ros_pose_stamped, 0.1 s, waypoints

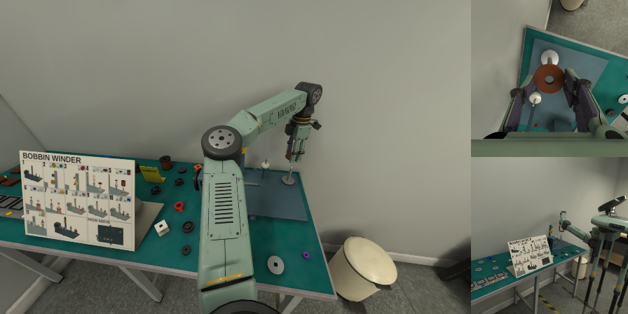R 821 -151 175, 0 -1 -100, -96 -27 0, 53. Base. Camera 242 12 555, 80 11 -58, 14 -99 0
pose: {position: {x: 0.8211, y: -0.1507, z: 0.1747}, orientation: {x: 0.796, y: -0.605, z: 0.005, w: 0.002}}
gripper: {position: 0.0531}
base: {forward: 0.0000, left: 0.0000, turn_left: 0.000}

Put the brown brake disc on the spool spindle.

pose: {position: {x: 0.8217, y: -0.1612, z: 0.1415}, orientation: {x: 0.798, y: -0.602, z: -0.002, w: 0.001}}
gripper: {position: 0.0437}
base: {forward: 0.0001, left: -0.0004, turn_left: 0.000}
